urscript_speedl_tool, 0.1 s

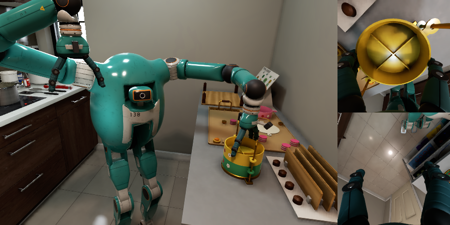R -284 162 646, 0 100 0, 83 0 55, 126, tips 0 -75 146, 12 74 147, -12 74 147. L 311 415 720, 0 100 2, -72 1 -69, 126, tips 0 80 142, 12 -81 142, -12 -81 142. Base. Camera 519, 1 36 93, 100 -3 0

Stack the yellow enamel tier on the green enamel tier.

speedl(in_tool([0.000, 0.000, 0.000, 0.00, 0.00, 0.00]), a=5) # right
rq_move(0) # right
set_thumb([0.000, 0.000, 0.000]) # right
set_index([0.000, 0.000, 0.000]) # right
set_middle([0.000, 0.000, 0.000]) # right
speedl(in_tool([0.000, 0.000, 0.000, 0.00, 0.00, 0.00]), a=5) # left
rq_move(61) # left
set_thumb([0.000, 0.000, 0.000]) # left
set_index([0.000, 0.000, 0.000]) # left
set_middle([0.000, 0.000, 0.000]) # left
set_base([0.000, 0.000, 0.00])
